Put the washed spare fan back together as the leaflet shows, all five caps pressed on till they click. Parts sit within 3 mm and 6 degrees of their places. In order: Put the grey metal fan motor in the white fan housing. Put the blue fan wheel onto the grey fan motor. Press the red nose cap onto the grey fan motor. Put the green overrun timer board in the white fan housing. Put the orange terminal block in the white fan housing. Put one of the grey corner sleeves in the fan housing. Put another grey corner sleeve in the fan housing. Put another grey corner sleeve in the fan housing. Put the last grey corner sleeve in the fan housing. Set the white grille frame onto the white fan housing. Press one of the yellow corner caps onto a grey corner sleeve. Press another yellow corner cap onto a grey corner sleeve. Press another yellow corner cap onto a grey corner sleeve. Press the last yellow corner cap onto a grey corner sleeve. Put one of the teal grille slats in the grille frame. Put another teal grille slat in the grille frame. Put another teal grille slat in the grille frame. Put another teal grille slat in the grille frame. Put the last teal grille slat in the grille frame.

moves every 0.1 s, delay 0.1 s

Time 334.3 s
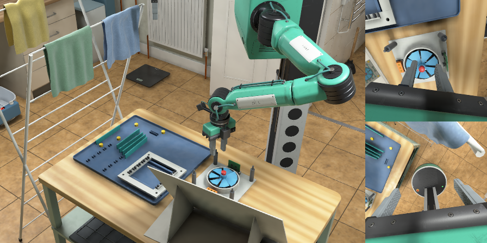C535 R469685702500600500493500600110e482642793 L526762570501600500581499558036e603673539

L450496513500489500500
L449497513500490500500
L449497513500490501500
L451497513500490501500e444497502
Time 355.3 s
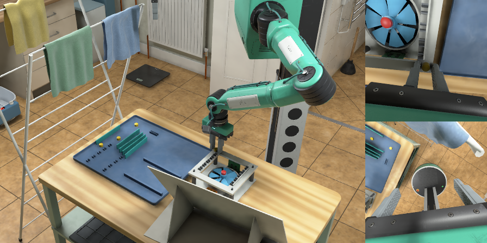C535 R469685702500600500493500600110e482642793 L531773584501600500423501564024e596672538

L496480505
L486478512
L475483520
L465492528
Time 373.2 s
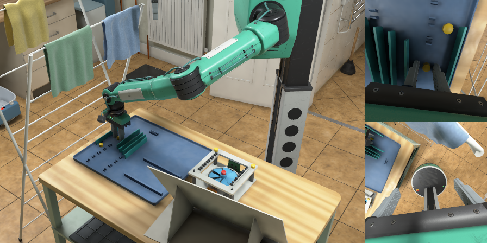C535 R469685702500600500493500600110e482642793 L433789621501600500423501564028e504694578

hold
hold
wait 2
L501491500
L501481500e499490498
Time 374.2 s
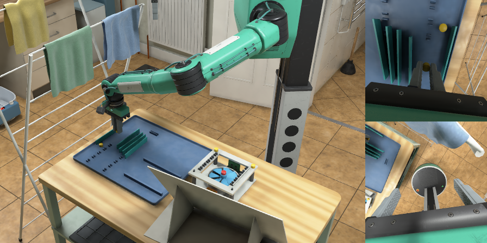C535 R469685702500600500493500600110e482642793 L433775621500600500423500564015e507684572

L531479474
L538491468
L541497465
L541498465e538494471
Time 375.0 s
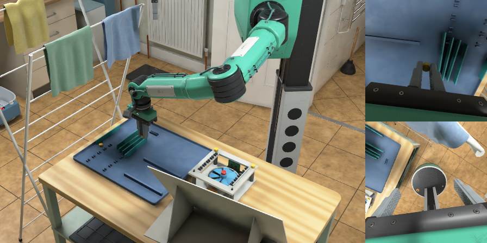C535 R469685702500600500493500600110e482642793 L466767593500600500423500564015e541677546

L542498466
L542498466
L540497467
L540497467
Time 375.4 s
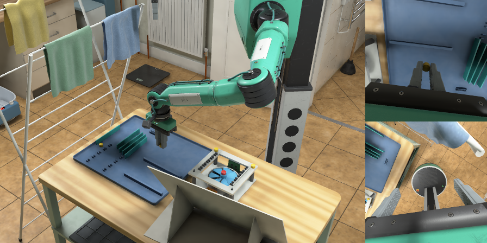C535 R469685702500600500493500600110e482642793 L484766578500600500423500564015e563676539

L541497466
L540498466
L539498468
L535499472
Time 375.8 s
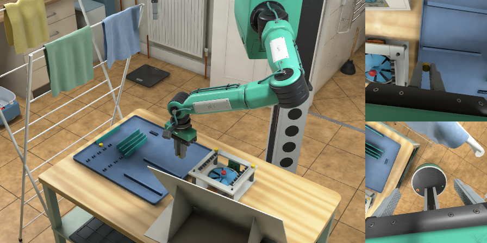C535 R469685702500600500493500600110e482642793 L502766562501600500423501564015e585673537

L523505482
L512510491
L504507497
hold
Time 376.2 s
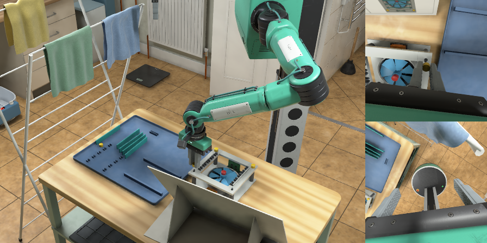C535 R469685702500600500493500600110e482642793 L511768555501600500423501564015e591672537

hold
hold
hold
L501499501
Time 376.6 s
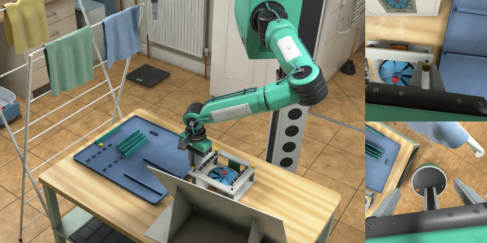C535 R469685702500600500493500600110e482642793 L511769555501600500423501564015e591672537

hold
L500500502
hold
hold
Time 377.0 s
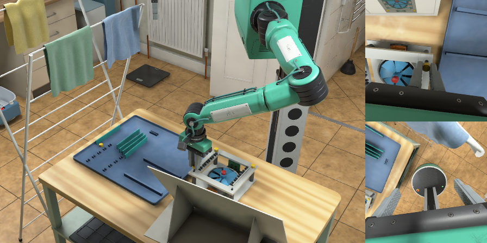C535 R469685702500600500493500600110e482642793 L510769555501600500423501564015e591672537

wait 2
L501499500
L500500500
L500503500
L501504501
L501504502
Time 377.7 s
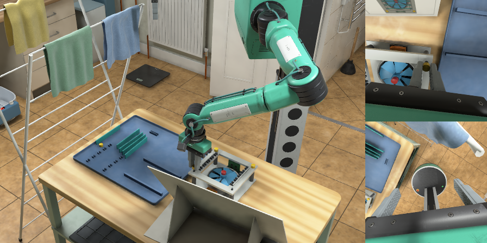C535 R469685702500600500493500600110e482642793 L510770555501600500423501564015e590672537

L501504502500500501500
L501504501
L501503501
L501500501
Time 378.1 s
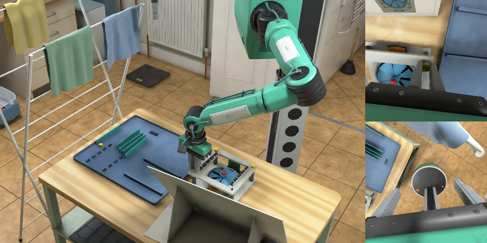C535 R469685702500600500493500600110e482642793 L510772555500600500423500564015e589672537

hold
L501499501
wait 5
L501500501
L501502501
L501504501
L501506501
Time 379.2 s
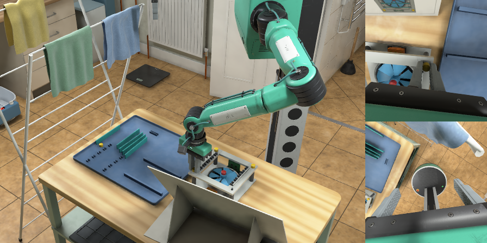C535 R469685702500600500493500600110e482642793 L510773555500600500423500564015e589672537

L501506501
L501499501
hold
hold
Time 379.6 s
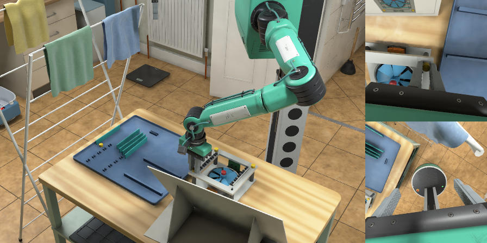C535 R469685702500600500493500600110e482642793 L510773555500600500423500564015e589672537

hold
hold
hold
L501499501500500500510
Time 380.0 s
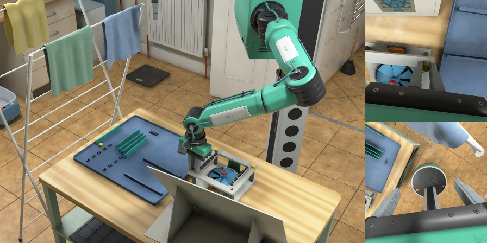C535 R469685702500600500493500600110e482642793 L510773555500600500423500564015e589672537

L501499501500500500509
hold
hold
L501497501
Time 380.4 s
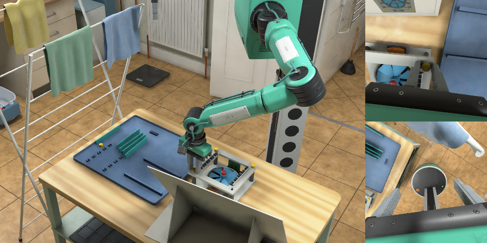C535 R469685702500600500493500600110e482642793 L510773555500600500423500564024e589672537

L501489501
L498482503500501500500
L490478508500505500500
L479480514500510500500
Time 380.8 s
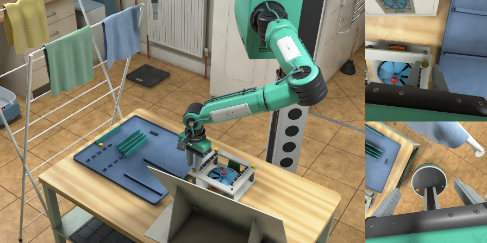C535 R469685702500600500493500600110e482642793 L508767556500600500425500567024e590672537

L467489521500514500500
L459497525499517500504
L457501528499519500500
L457501528500519500500
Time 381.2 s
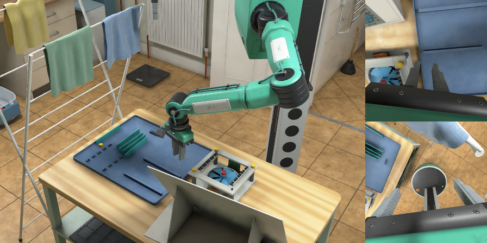C535 R469685702500600500493500600110e482642793 L491764566500600500444501583028e572675537

L458500527500519500500e450506508
L458500527500519500500e450504511
L458499528500519500500e451506514
L458500528500519501500e451505517
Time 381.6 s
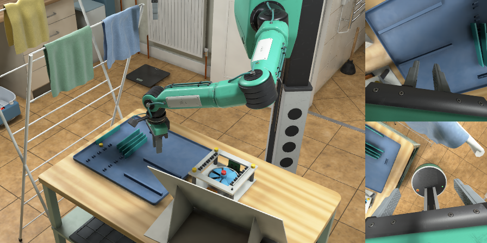C535 R469685702500600500493500600110e482642793 L471765578501600500471500596028e550678542

L457501527500518501500e454507519
L457500527500518500500e454506522
L458501527500519500500
L457500527499519501500
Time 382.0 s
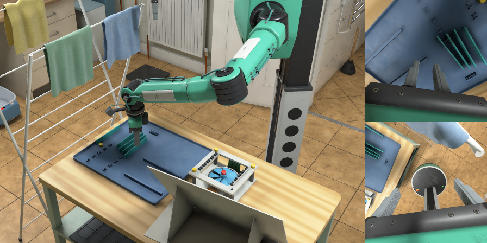C535 R469685702500600500493500600110e482642793 L452766589501600500499500600028e530680551

L458500527499519501500
L458500527500519501500
L457500527500518501500
L457501527500518500500e461506540
